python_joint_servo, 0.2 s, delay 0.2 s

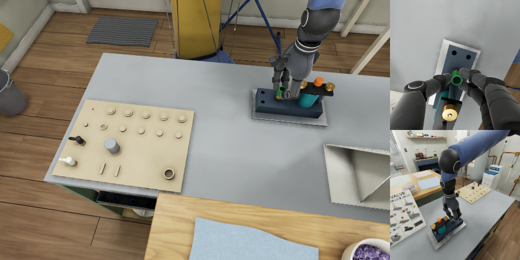R joints 103 11 -116 85 -68 16 -6, 825 35 104, -2 0 -100, -98 18 2, 13, tips 0 -18 176, 15 18 178, -15 18 178. Torso joints 674. Base. Camera 1214 -357 704, -47 11 -88, 26 96 -2
arm.servo_j([1.795, 0.200, -2.017, 1.481, -1.193, 0.272, -0.109])
arm.gripper.move(0.013)
arm.move_thumb(0.000, -0.018, 0.176)
arm.move_index(0.015, 0.018, 0.178)
arm.move_middle(-0.015, 0.018, 0.178)
torso.move(0.674)
base.move(0.000, 0.000, 0.000)

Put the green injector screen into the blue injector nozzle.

arm.servo_j([1.776, 0.199, -2.023, 1.476, -1.181, 0.255, -0.111])
arm.gripper.move(0.000)
arm.move_thumb(0.000, -0.012, 0.174)
arm.move_index(0.015, 0.013, 0.176)
arm.move_middle(-0.015, 0.012, 0.176)
